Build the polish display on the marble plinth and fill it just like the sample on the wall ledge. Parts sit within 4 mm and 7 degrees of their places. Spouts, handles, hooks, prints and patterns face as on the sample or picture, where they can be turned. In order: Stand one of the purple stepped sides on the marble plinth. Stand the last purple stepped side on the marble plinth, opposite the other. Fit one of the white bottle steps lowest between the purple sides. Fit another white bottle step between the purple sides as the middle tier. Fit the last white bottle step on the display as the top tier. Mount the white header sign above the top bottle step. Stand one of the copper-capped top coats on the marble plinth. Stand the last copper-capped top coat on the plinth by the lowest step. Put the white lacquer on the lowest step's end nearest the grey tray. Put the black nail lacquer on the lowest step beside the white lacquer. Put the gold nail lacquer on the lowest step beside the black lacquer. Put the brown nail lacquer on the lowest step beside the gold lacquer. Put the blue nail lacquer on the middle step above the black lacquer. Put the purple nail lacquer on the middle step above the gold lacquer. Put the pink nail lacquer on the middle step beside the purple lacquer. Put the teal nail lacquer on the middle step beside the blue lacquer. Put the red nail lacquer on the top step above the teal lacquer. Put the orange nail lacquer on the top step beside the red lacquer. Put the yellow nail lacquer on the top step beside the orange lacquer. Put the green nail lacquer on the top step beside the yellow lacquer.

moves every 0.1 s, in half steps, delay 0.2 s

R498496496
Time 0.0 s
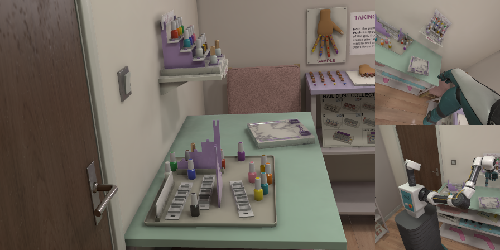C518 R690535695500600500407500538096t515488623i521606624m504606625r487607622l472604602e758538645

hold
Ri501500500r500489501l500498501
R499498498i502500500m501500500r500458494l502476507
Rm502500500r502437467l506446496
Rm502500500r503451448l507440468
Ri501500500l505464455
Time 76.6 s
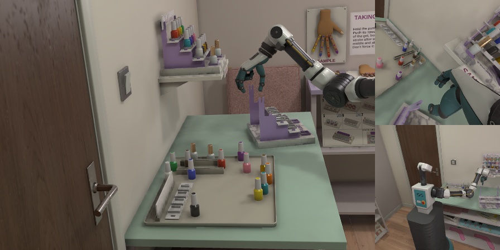C518 R551605687496600499400496493050t515514624i523579625m506579626r490540566l479539559e624604648

R461572439
R470582448
R478578458
R487564471
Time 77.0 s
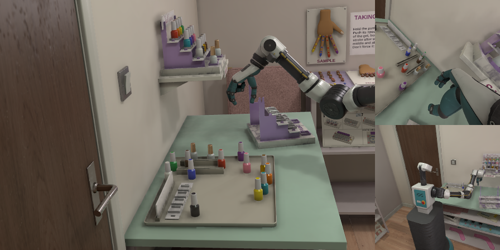C518 R541619674496600499400496493050t515514624i523579625m506579626r490540566l479539559e622615642

R492546481
R498520492
hold
hold
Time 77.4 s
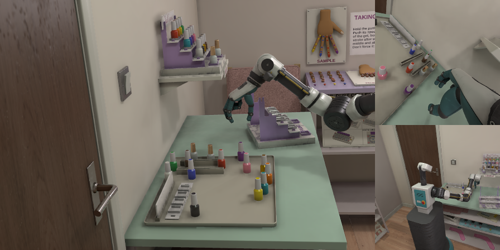C518 R539629670497600499400496493050t515514624i523579625m506579626r490540566l479539559e624621639

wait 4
R502496499
hold
hold
hold
B500500503
B500501514
R501496497 B500502532
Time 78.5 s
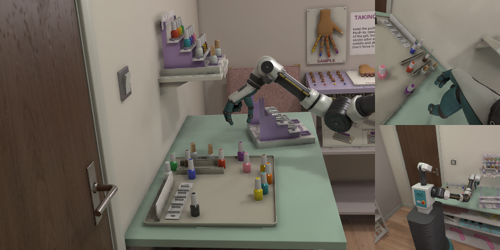C518 R539629670496600499400496493050t515514624i523579625m506579626r490540566l479539559e624621639

B500503548
B500503554
B500502547
B500502531
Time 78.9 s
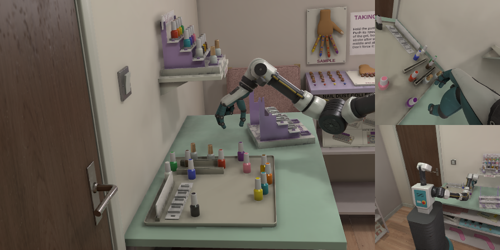C518 R526629656496600498401496483050t515514624i523579625m506579626r490540566l479539559e611621632

hold
hold
hold
hold
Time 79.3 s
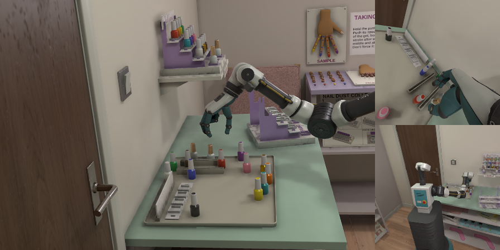C518 R517629644497600498403496476050t515514624i523579625m506579626r490540566l479539559e606621628

hold
hold
hold
hold
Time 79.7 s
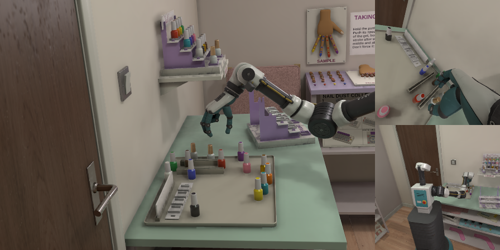C518 R517629644497600498403496476050t515514624i523579625m506579626r490540566l479539559e606621628

R492504477500502500500
R481512451500506500500
R466520418500512500500
R457520405502516499500
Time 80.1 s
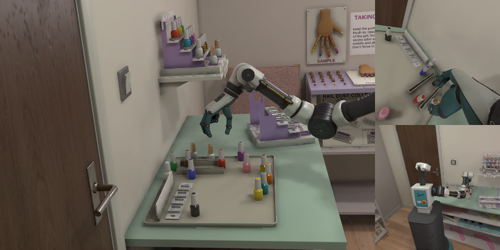C518 R515631639497600498402496479050t515514624i523579625m506579626r490540566l479539559e605623625

R449520394502520499500
R444516394502524499500
R443520397501522497500
R441522400502520499500
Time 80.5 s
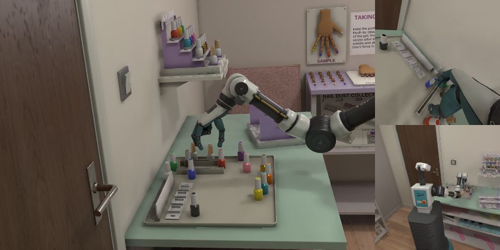C518 R506635621497600499400497491050t515514624i523579625m506579626r490540566l479539559e597627606

R440528403502518499500
R440536403502518499500
R448544410501522497500
R457550419502524499500
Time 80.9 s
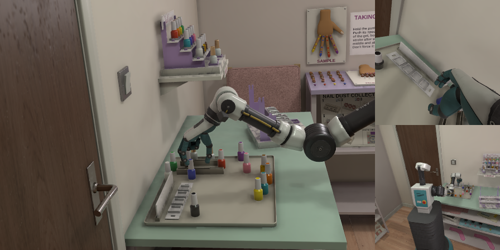C518 R493641602499600499400499504050t515514624i523579625m506579626r490540566l479539559e589624586

R472548438502522499500
R483540459500516500500
R493524483
R499512494
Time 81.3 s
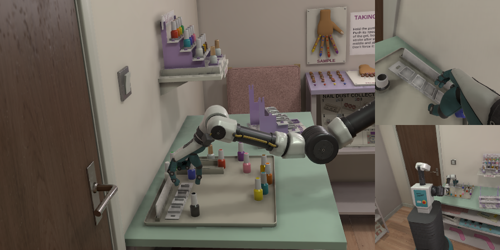C518 R487651589500600500402500518050t515514624i523579625m506579626r490540566l479539559e587621575

R502504499
hold
R504498498
hold
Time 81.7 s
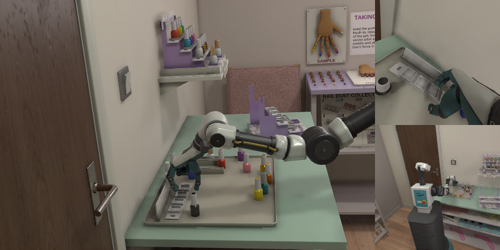C518 R486654589500600499402500519050t515514624i523579625m506579626r490540566l479539559e588622575

hold
hold
R501502502502502499500
R499508503
R499512503
